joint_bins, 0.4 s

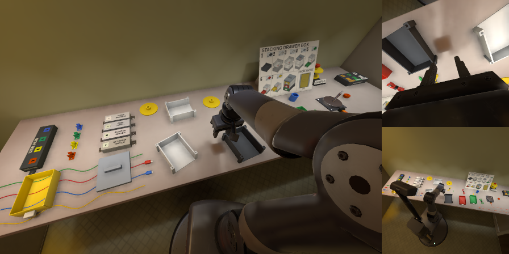R joints -10 6 108 2 55 -13, 396 68 127, 17 6 -98, -37 93 -1, 46. Torso joints 392. Base. Camera 17 161 613, 64 6 -77, 9 -100 0

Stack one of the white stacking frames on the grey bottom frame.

74 129 130 131 103 134 93 128 128 128 128
